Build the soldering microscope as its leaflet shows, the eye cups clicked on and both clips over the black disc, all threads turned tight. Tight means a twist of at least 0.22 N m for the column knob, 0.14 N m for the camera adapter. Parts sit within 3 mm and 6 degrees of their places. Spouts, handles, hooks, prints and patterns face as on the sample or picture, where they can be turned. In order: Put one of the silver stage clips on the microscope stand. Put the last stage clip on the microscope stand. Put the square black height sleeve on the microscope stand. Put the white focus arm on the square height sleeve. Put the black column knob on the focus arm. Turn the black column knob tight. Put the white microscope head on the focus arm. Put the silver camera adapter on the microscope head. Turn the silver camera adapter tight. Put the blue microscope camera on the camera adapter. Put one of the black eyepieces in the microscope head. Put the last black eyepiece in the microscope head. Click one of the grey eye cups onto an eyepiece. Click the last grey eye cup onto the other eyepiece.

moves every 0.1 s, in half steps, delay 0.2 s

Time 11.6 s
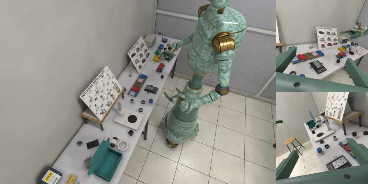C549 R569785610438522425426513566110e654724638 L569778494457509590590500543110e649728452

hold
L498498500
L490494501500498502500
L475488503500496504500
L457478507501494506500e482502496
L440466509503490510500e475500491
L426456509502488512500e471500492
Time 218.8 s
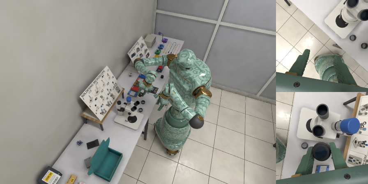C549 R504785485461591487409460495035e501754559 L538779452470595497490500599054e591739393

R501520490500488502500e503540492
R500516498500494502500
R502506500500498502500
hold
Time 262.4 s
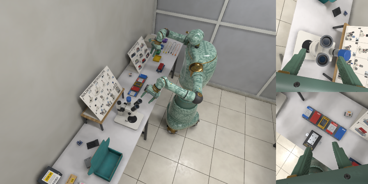C549 R536767606467593487464500593046e575744676 L513775466441580485421448534070e611754454

hold
hold
hold
hold
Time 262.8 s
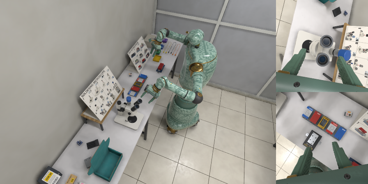C549 R536767606467593487464500593046e575744676 L513775466441580485421449534070e611754454

hold
hold
hold
hold
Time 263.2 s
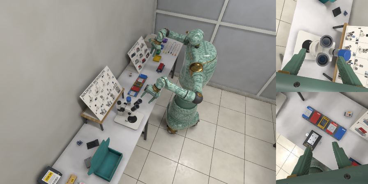C549 R536767606467593487464500593046e575744676 L513775466441580485421449534070e611754454

done
